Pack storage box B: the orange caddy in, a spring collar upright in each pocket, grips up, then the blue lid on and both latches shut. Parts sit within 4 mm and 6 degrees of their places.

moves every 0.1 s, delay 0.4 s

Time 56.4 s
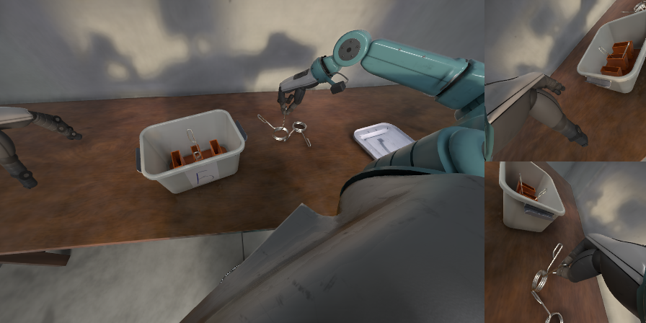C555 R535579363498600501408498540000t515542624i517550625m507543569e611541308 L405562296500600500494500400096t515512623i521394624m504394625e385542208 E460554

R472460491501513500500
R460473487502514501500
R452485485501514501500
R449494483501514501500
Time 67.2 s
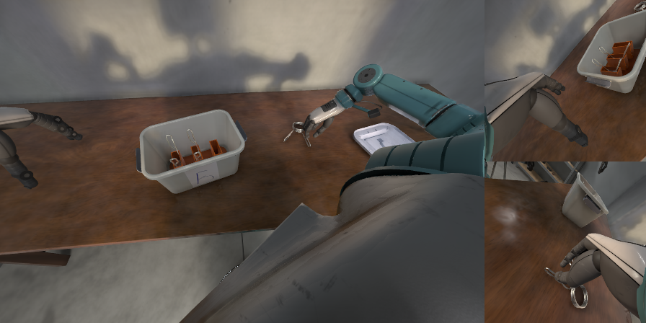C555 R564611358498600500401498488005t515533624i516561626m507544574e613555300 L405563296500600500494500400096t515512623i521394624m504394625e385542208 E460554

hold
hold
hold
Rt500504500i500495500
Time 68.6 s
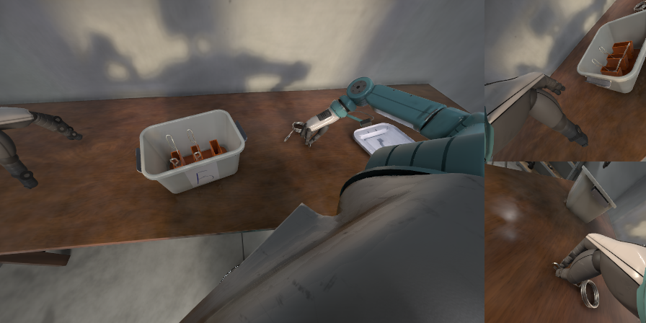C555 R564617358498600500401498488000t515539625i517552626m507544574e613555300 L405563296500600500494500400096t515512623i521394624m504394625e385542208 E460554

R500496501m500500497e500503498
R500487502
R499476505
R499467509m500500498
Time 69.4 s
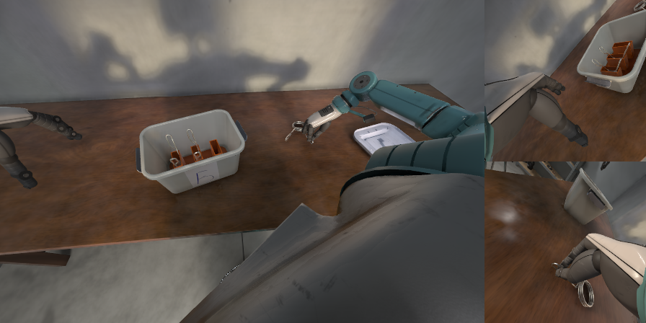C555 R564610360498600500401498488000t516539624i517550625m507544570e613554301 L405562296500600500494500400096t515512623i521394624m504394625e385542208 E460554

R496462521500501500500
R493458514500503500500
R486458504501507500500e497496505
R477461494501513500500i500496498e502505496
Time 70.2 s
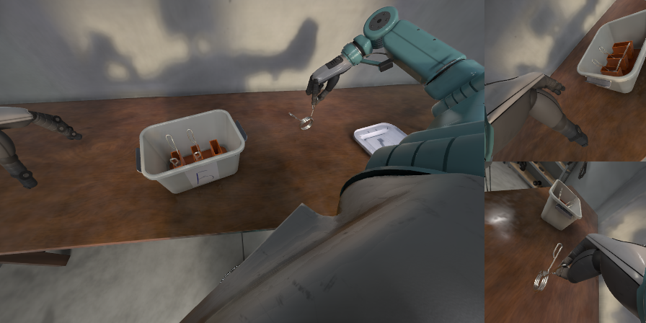C555 R559578372498600500400498496000t515540624i517549625m507544568e608545312 L405562296500600500494500400096t515512623i521394624m504394625e385542208 E460554

R465467484500519502500
R464471485500519502500
R462475486500519502500
R460480487501519502500
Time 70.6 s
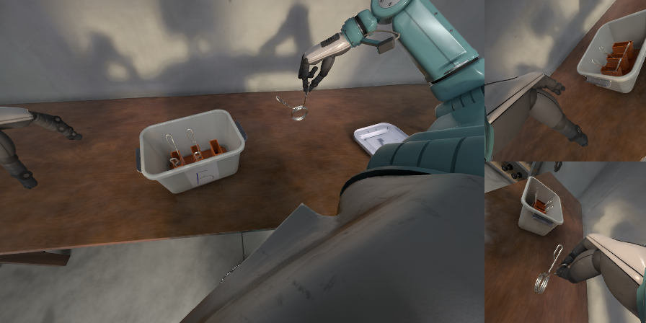C555 R545563366497600502403497523000t515540624i517549625m507544568e609545311 L405562296500600500494500400096t515512623i521394624m504394625e385542208 E460554

R459485488501519502500
R458489490500519502500t501504499i500496499
R456493490500519502500
R455496490500519502500e472469522
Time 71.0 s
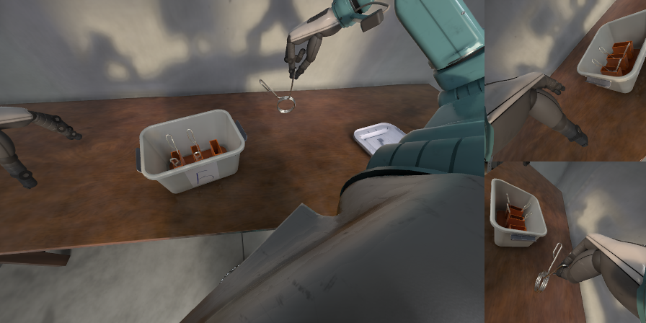C555 R529551359496600504413494548000t515540624i517549625m507544568e605538316 L405562296500600500494500400096t515512623i521394624m504394625e385542208 E460554

R455498491501519502500e466465522
R454497491501519502500e459462521
R456498489501519502500e453462518
R459497485501519502500
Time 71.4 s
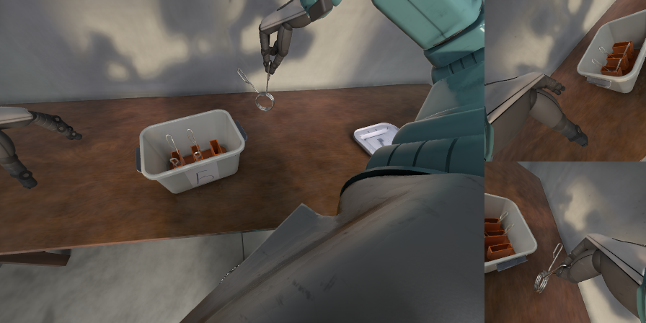C555 R511547355496600507429492570000t515540624i517549625m507544568e595527325 L405562296500600500494500400096t515512623i521394624m504394625e385542208 E460554

R464497478501519502500
R470497471501519502500
R476498469501518502500
R482498471500514502500e459477495
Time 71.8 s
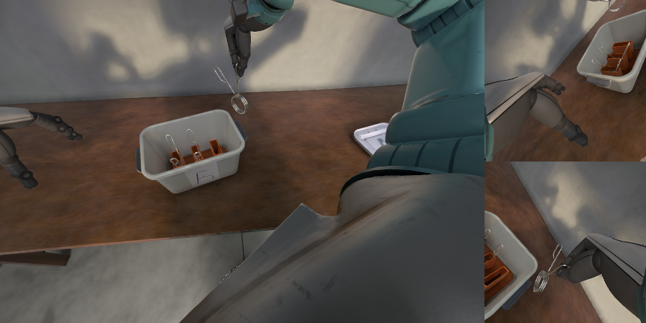C555 R492546350496599509451490587000t515540624i517549625m507544568e576511332 L405563296500600500494500400096t515512623i521394624m504394625e385542208 E460554

R488499478500510501500
R494499487500506500500
R497499494499503500500
hold
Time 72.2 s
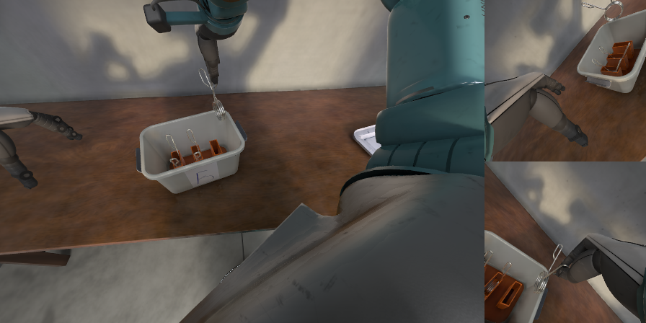C555 R480545338496599512476488596000t515540624i517549625m507544568e556500333 L405563296500600500494500400096t515512623i521394624m504394625e385542208 E460554

hold
R500500500500500500500
hold
hold
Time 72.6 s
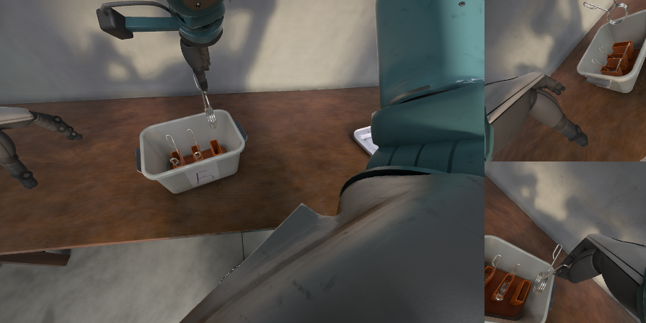C555 R478545333497599512484488598000t515540624i517549625m507544568e551497332 L405563296500600500494500400096t515512623i521394624m504394625e385542208 E460554

R500509501500500501500
R500520503
R500531504499500502500
R500537504499499503500
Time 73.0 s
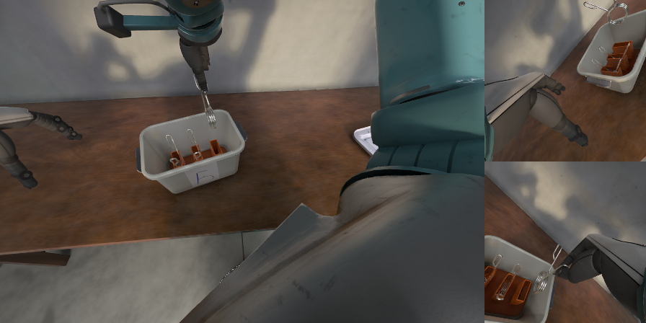C555 R478545333497599512484488598000t515540624i517549625m507544568e551497332 L405563296500600500494500400096t515512623i521394624m504394625e385542208 E460554

R500539503e498517508
R500537502500500501500e494514506
R499531500e493510505
R500526499
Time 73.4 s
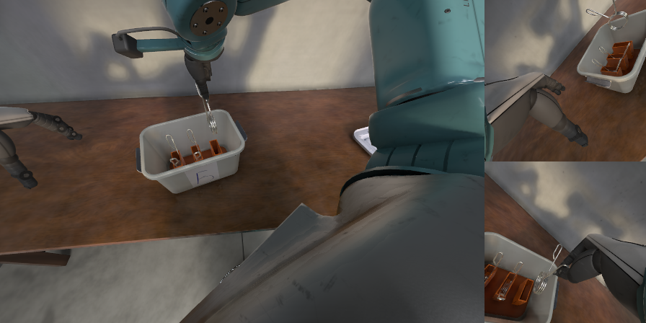C555 R478552334495599511484488598000t515540624i517549625m507544568e551501334 L405563296500600500494500400096t515512623i521394624m504394625e385542208 E460554

R501524498
R502526496
R503524492
R505522489
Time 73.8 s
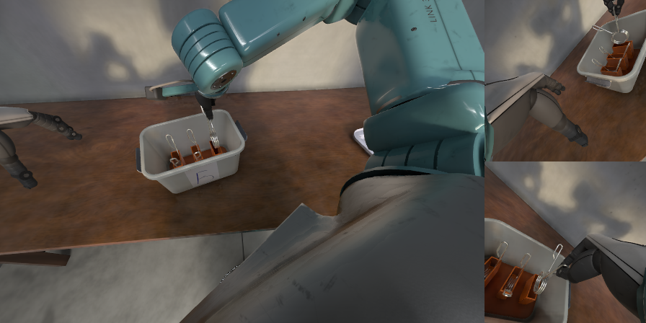C555 R477569335493599510484489598000t515540624i517549625m507544568e548508337 L405563296500600500494500400096t515512623i521394624m504394625e385542208 E460554

R505519488
R505518489
R504516491e492504501
R503513492e491504500
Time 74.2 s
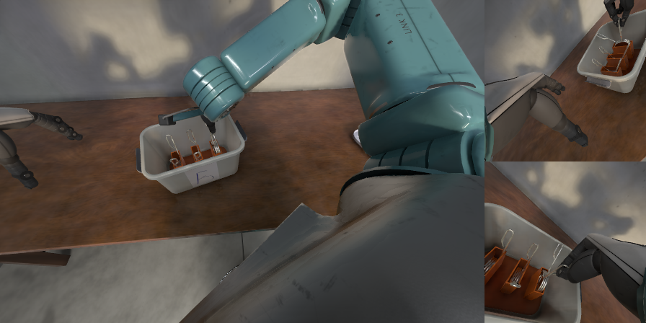C555 R478580333493599511484489598000t515540624i517549625m507544568e545514339 L405563296500600500494500400096t515512623i521394624m504394625e385542208 E460554

R502510494
R502508496
R501505498
hold
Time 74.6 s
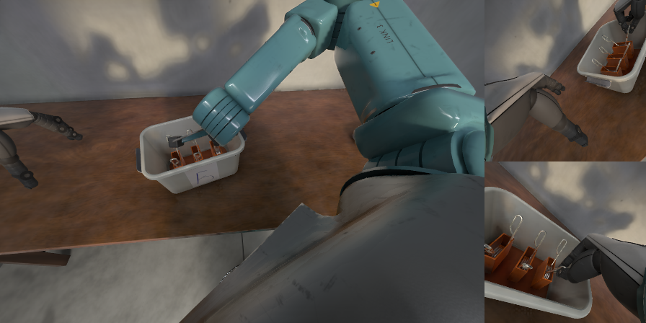C555 R480587328493599511484488598000t515540624i517549625m507544568e541516339 L405563296500600500494500400096t515512623i521394624m504394625e385542208 E460554

R500502500
hold
hold
hold
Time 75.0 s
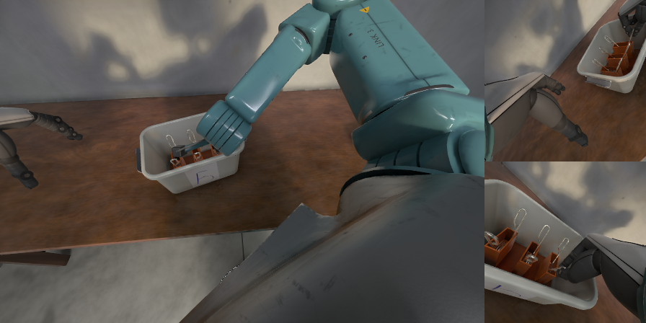C555 R481590327493599511484488598000t515539624i517550625m507544568e540518340 L405563296500600500494500400096t515512623i521394624m504394625e385542208 E460554

Rt500503499i500498499
Rt500501500i500499500
Rt500499500i500501500
Rt501498500i500502500
Rt501497500i500502500
Rt501495500i499507500m500500502
Rt500494500i498510500m500500504
Rt500497500m500500505
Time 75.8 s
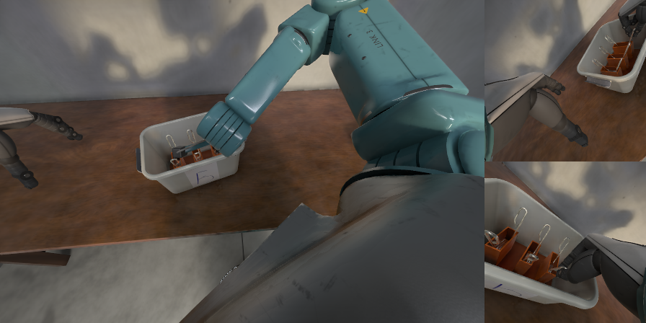C555 R481590327493599510484489598000t514538625i517551625m507544568e540518340 L405563296500600500494500400096t515512623i521394624m504394625e385542208 E460554

hold
hold
Ri500501500m499500501
hold
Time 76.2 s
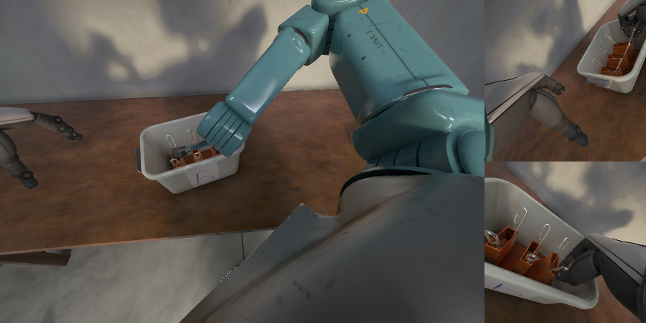C555 R481590327493599510484489598003t515532625i516558625m507544571e540518340 L405563296500600500494500400096t515512623i521394624m504394625e385542208 E460554

hold
R501494498
R502487496
R503479494
R503473494
R502470496e508480494
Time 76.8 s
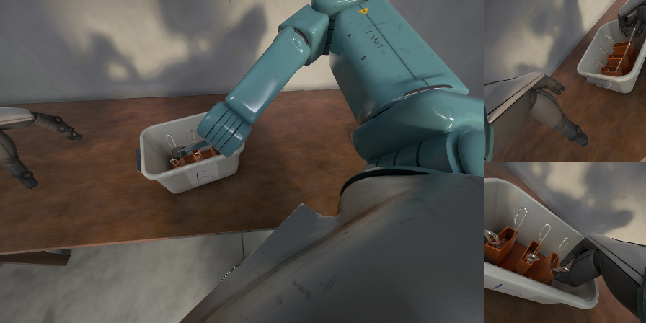C555 R481590327493599510484489598005t515532625i516561625m506544574e540518340 L405563296500600500494500400096t515512623i521394624m504394625e385542208 E460554

R500472498
R500480499
R500488500
R500495501
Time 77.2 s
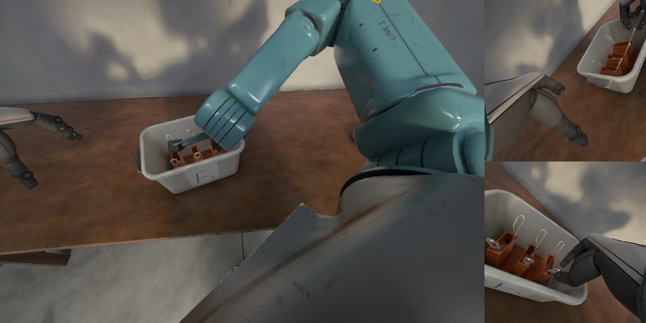C555 R482581325493599511484488598005t515532625i516561625m506544574e543511338 L405563296500600500494500400096t515512623i521394624m504394625e384543208 E460554

hold
hold
hold
hold
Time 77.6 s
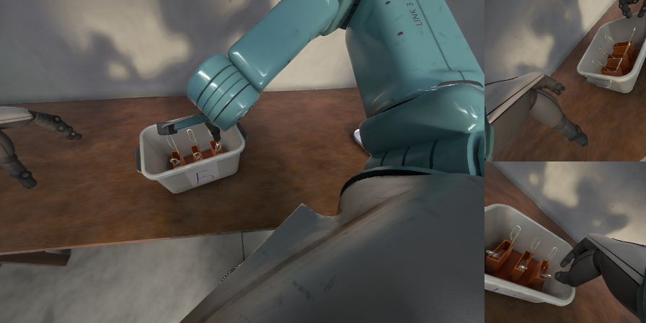C555 R482572324493599510484489598005t515532625i516561625m506544574e545508337 L405562296500600500494500400096t515512623i521394624m504394625e385542208 E460554

Rt500499500i499502501
Rt500490502i499513503
Rt500474502i499529502
Rt500464500i499535499
Rt501465497i501531496
Ri501519496
Rt500489497
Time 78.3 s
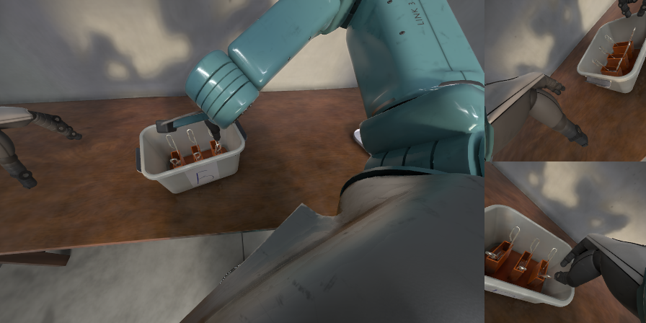C555 R482572324493599511484489598014t515527626i515568627m506544574e545508337 L405562296500600500494500400096t515512623i521394624m504394625e385542208 E460554

Ri500503499
hold
Lm500501500
Li498500500m500515500
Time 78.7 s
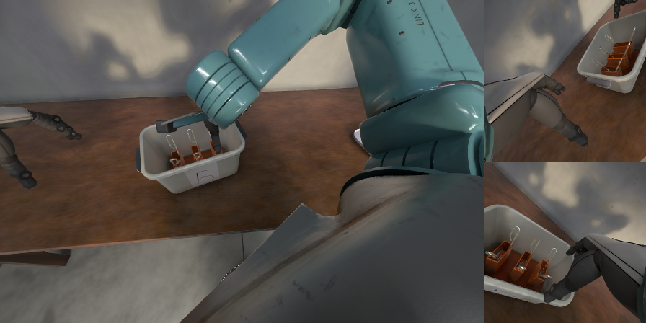C555 R482572324493599510484489598069t516490624i515604624m506544574e545508337 L405562296500600500494500400096t515512623i521394624m504394625e385542208 E460554

Li496500500m500547485
Li495500500m501555465
Lm502543453
Li498500500m502519463
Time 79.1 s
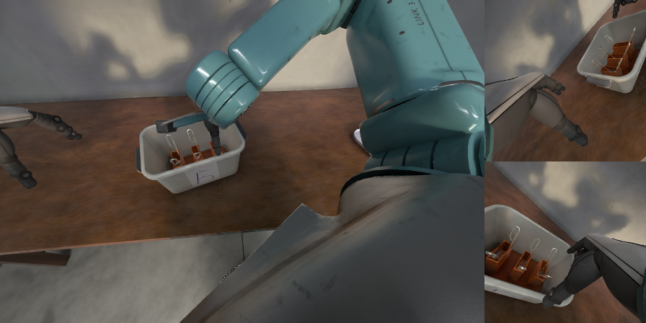C555 R482572324493599511484489598072t515488623i515606624m506544574e545508337 L405562296500600500494500400096t515512623i521394624m504397625e385542208 E460554

hold
hold
hold
R508497506499503500500t500510502i500495502 Lt500495501i499505501
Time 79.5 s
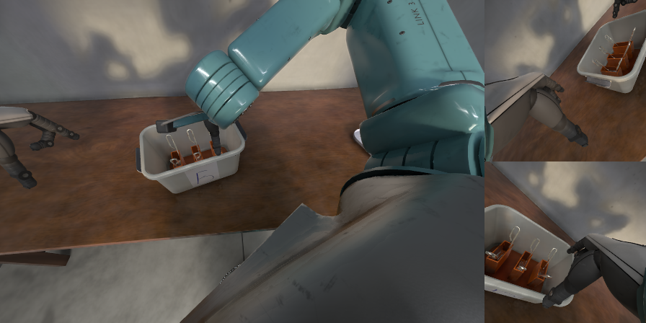C555 R482572324493599511484489598072t515488623i515606624m506544574e545508337 L405562296500600500494500400072t515512623i516396624m506455581e385542208 E460554

R517494513499507500500t500516502i500489502 Lt500489501i499511501
R530495522499511500500t500516499i500489502 Lt500488501i500511501
R539499529499514500500t500511495i500488499e546511499 Lt500489499i500512496
R544501532499515500500t500509489i500490493e550513495 Lt500489494i500513489
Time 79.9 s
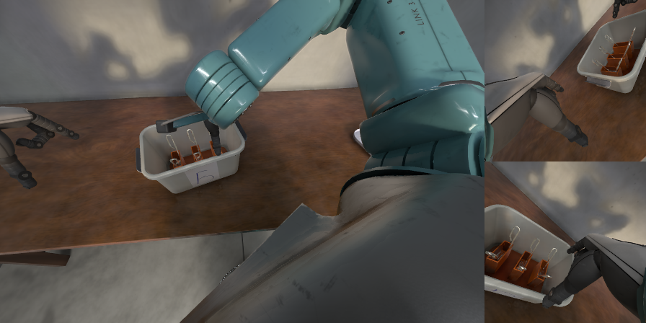C555 R483572325493599510485489598070t515489623i515605624m506544574e547508337 L405562296500600500494500400070t515511623i516396624m506456575e385542208 E460554

R546502531499515500500t501510484i500490488e551518492 Lt500488487i501514483
R547505529499515500500t500506490i501490484e550523489 Lt500488484i501511486
R547508527499514500500t500505492i500497492e547527486 Lt500491488i501510493
R548510524499513499500i500497493e546530483 Lt501491493i500503498
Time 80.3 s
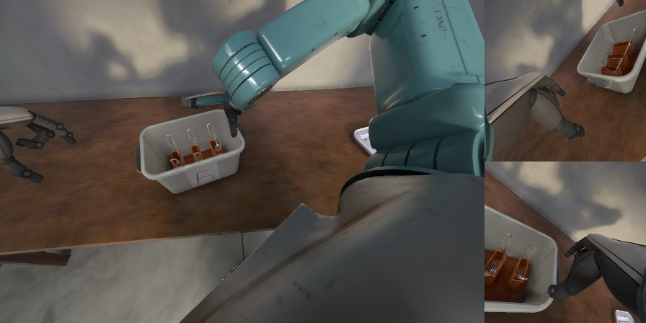C555 R498571337495599509504491599043t515508620i515588624m506544574e565512337 L405563296500600500494500400046t515496623i515414621m506456575e385542208 E460554

R549512521499512499500t500503498i500499501e544531478 Lt500497498i500504500
R550513519499512500500t500500499i500498497e542533473 Lt501496499
R550514518500511500500t500502500i500497499 Lt500500499i500502499m500500499
R551514514500512500500t500499500i500499498 Lt500495498i501506498m500500497
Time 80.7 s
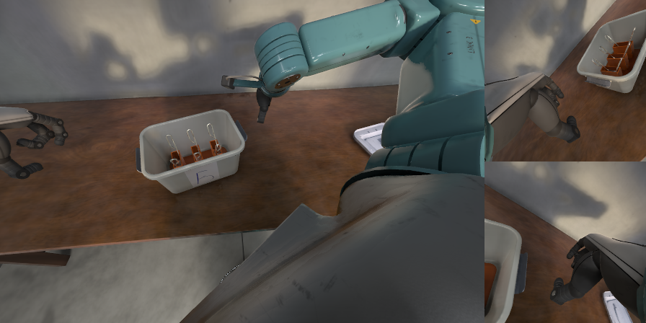C555 R518574348496600508524493597031t516516608i516580610m506544574e586524331 L405562296500600500494500400026t516482608i516427608m506456575e385542208 E460554

R552514511499512500500 Lt500498500i500501500m500500499
R552514507499512500500 Lt500499500i500503500
R553515504499512499500 Lt501500501i500498501m500500502
R553515500499512499500e522515459 Lm500500501
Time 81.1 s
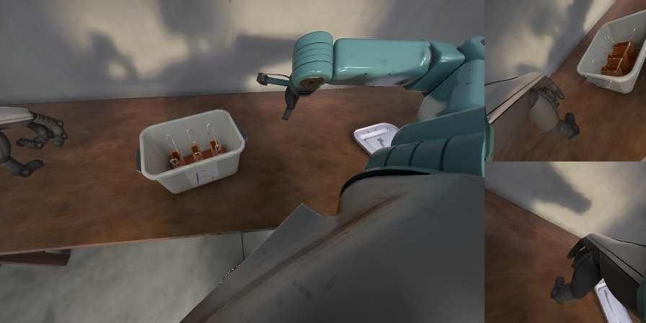C555 R540580356497600507541494591028t516517607i516577608m506544574e603538318 L405563296500600500494500400021t516479606i517429607m506456574e385542208 E460554

R553514496499512500500e519508458
R553513494499512500500e516510457
R553513493499512499500
R552514493499511500500
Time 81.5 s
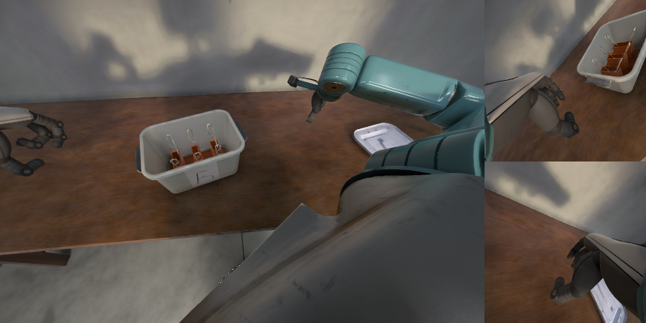C555 R562586358498600505556496583030t516516607i516577608m506544574e614549301 L405563296500600500494500400019t517477607i517430607m506456574e385542208 E460554

R552514492499511500500
R552514492500512500500e504506466
R553514493500512499500e502506471
R553514493499512499500e500506477
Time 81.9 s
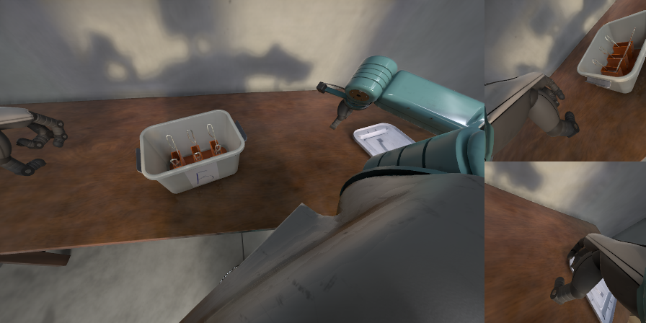C555 R585592356499600504569498572030t516516607i516577608m506544574e619553284 L405563296500600500494500400020t517477607i517430608m506456574e385543208 E460554

R552514493499512500500e500503480
R552514492499511500500e500502482
R553514492499511500500e499503487
R552514493499512500500e499503492
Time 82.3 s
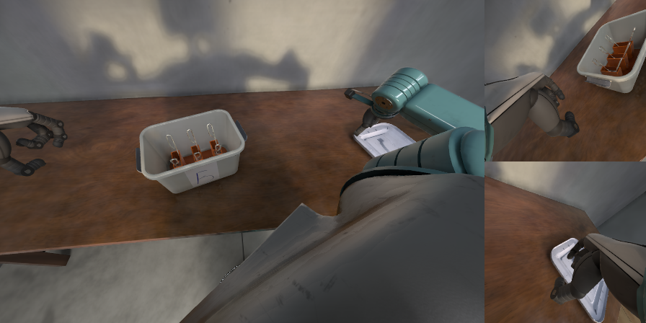C555 R605597353500600503579498561030t516516607i516577608m506544574e621554273 L405562296500600500494500400020t517477607i517430608m506456574e385542208 E460554

R551513493499512499500e499503496
R544511493499510499500
R534509495500507500500
R522505498500505500500
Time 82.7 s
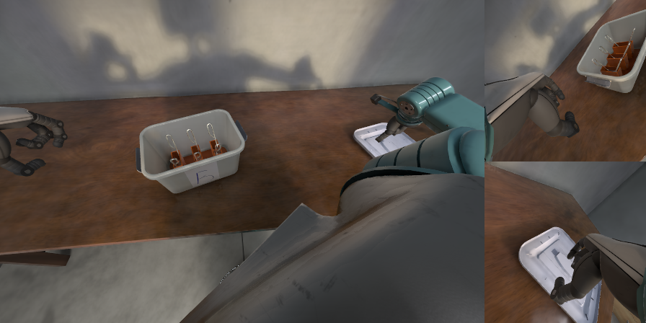C555 R630604350499600501590500544030t516516607i516577608m506544574e621556265 L405562296500600500494500400020t517477607i517430608m506456574e385542208 E460554

R512503499
R504501500500501499500
hold
hold
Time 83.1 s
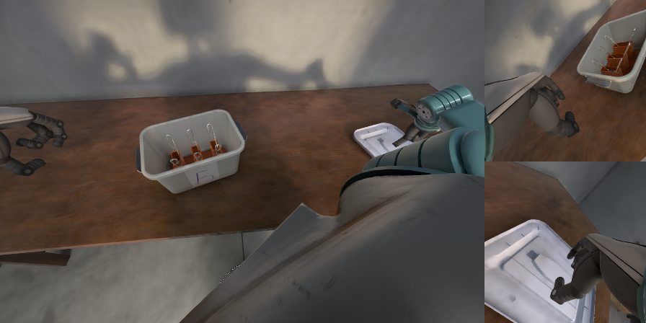C555 R645608347499600500594501534030t516516607i516577608m506544574e621556265 L405562296500600500494500400020t517477607i517430608m506456574e385542208 E460554

R500500500
hold
hold
R500506499
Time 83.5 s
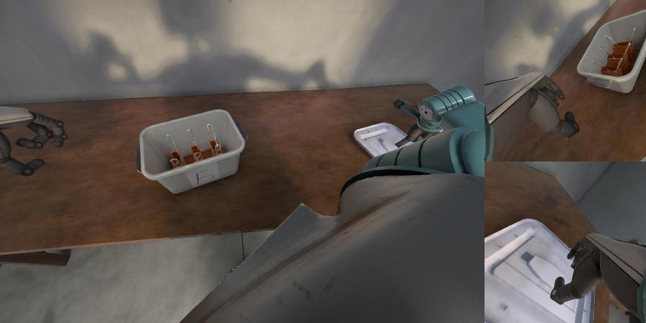C555 R646608347500600500594500533030t516516607i516577608m506544574e621556266 L405562296500600500494500400020t517477607i517430608m506456574e385542208 E460554

R499514499
R499521499
R500524499e499503500
R500522499e502494503
R500517499e503490505
R499511500e502492502
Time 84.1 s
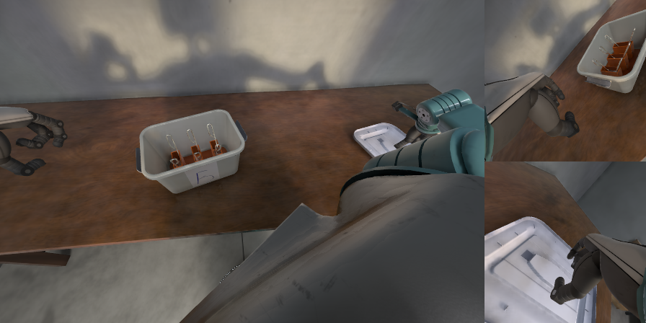C555 R646612347500600500594500533030t516516607i516577608m506544574e620558265 L405562296500600500494500400020t517477607i517430608m506456574e385542208 E460554

R500506500e502493503
R500504499e501496501
R500504499e500500500
Re500500499
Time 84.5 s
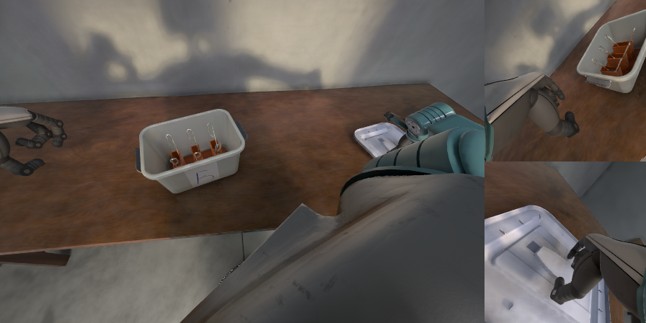C555 R646620347500600500594500533030t516516607i516577608m506544574e621555267 L405562296500600500494500400020t517477607i517430608m506456574e385542208 E460554

hold
hold
Rt500503500i500497500
Rt501505500i501495500
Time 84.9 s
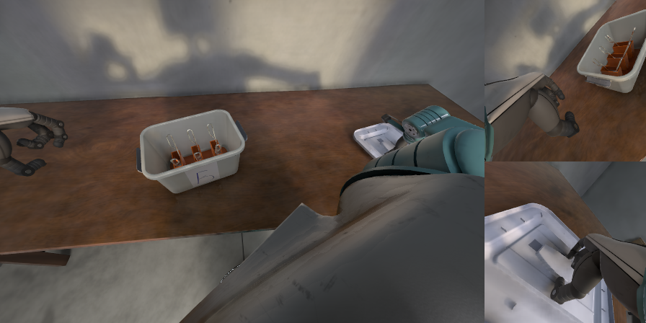C555 R646621347500600500594500533030t516516607i516577608m506544574e621554268 L405563296500600500494500400020t517477607i517430608m506456574e385542208 E460554

Ri501495500
Rt501506500i500500499
Rt500502499i500498499
Rt500507499i501493498m500500498
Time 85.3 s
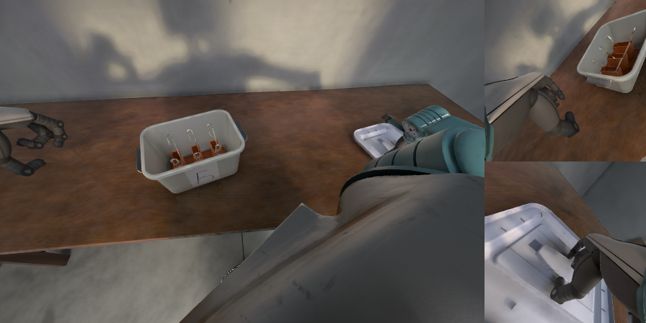C555 R646621347499600500594501533028t516517607i516576608m506544574e621554268 L405563296500600500494500400020t517477607i517430608m506456574e385542208 E460554

Rt500510498i502487496m501500497
R500502500t501512498i502486496
Rt501512497m500500497
Rt501513497m500500497
Rm500500497
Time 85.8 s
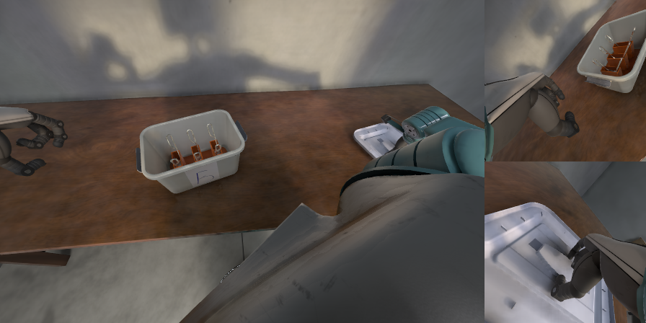C555 R646622347500600500594500533024t516520606i516574607m506544573e621554267 L405563296500600500494500400020t517477607i517430608m506456574e385542208 E460554

Rt501509498i501491497m500500497
Rt501506499i501493499m500500497
R500503499t501503500i501496500
R500497498t500502500i500498500m500500501
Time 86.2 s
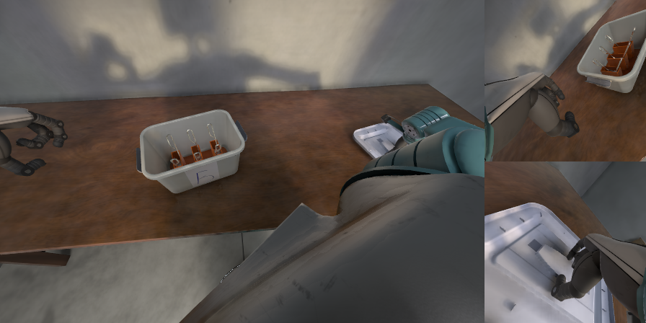C555 R646621347500600500594500533023t516521606i517572607m506544569e621554268 L405563296500600500494500400020t517477607i517430608m506456574e385542208 E460554

R500489497
R500478497
R498470495i500497499m500500502
R491466495499499503500t501502499
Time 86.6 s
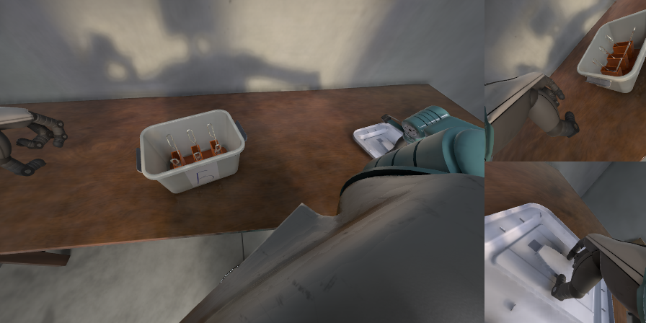C555 R646621347500600500594500533022t516521606i517572607m506544566e621554267 L405563296500600500494500400020t517477607i517430608m506456574e385542208 E460554

R482465496498498507500
R469468497497497511500m500500501e501493496
R459471497496497514500
R454473498496497515500
